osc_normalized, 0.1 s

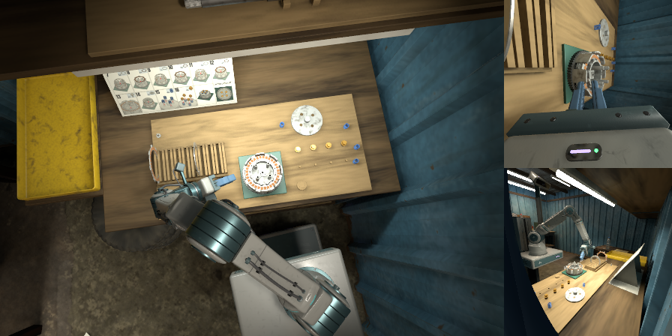R 456 152 108, 20 -84 -49, 5 -50 87, 12. Base. Camera 284 122 1128, 18 -5 -98, -23 -97 0

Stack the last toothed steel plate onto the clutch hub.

[0.036, 0.026, 0.014, 0.109, 0.011, -0.022, 0.78, 0.000, 0.000, 0.000]
